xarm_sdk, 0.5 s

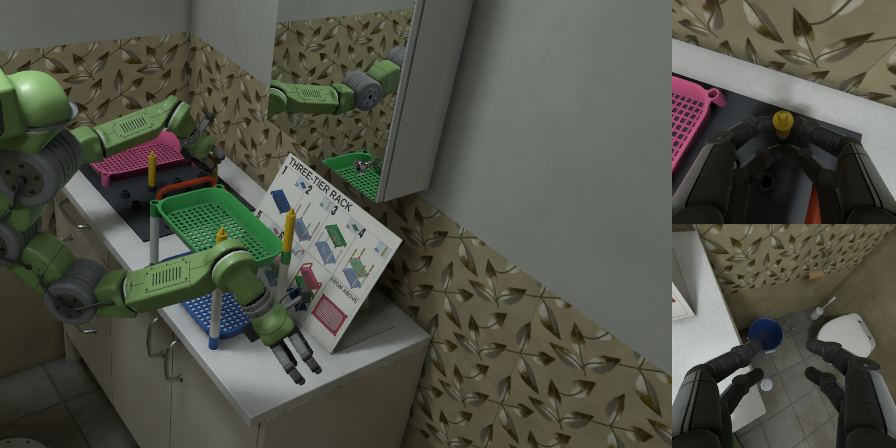R 345 -616 140, 33 -52 -79, -59 -77 26, 49, tips 19 -32 146, 18 33 147, -18 32 147, -18 -33 147. L 787 109 96, 61 5 -79, 9 -100 0, 12, tips 18 13 145, 18 -15 145, -18 -4 144, -18 4 144. Base. Camera -521 -1215 1142, 70 47 -54, 62 -77 14
right.set_servo_cartesian([344.9, -616.4, 139.9, 161.6, -33.7, -26.9])
right.set_gripper_position(328)
right.move_thumb(18.6, -32.0, 146.1)
right.move_index(18.4, 32.6, 146.6)
right.move_middle(-18.4, 32.4, 146.6)
right.move_ring(-18.4, -32.6, 146.5)
left.set_servo_cartesian([787.4, 109.4, 95.5, 179.8, -37.5, 5.5])
left.set_gripper_position(82)
left.move_thumb(18.4, 12.7, 144.7)
left.move_index(18.4, -15.4, 145.0)
left.move_middle(-18.4, -4.0, 144.3)
left.move_ring(-18.4, 4.4, 144.5)
base.move(0.0, 0.0, 0.0)

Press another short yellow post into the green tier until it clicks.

right.set_servo_cartesian([345.0, -616.4, 140.0, 161.6, -33.7, -26.9])
right.set_gripper_position(331)
right.move_thumb(18.6, -32.2, 146.1)
right.move_index(18.4, 32.5, 146.7)
right.move_middle(-18.4, 32.3, 146.6)
right.move_ring(-18.4, -32.5, 146.5)
left.set_servo_cartesian([767.2, 88.5, 162.7, 180.1, -36.7, 1.7])
left.set_gripper_position(0)
left.move_thumb(18.4, -26.3, 115.6)
left.move_index(18.4, 37.9, 98.1)
left.move_middle(-18.4, 44.8, 93.5)
left.move_ring(-18.4, -44.6, 93.6)
base.move(-0.1, -0.1, 0.0)
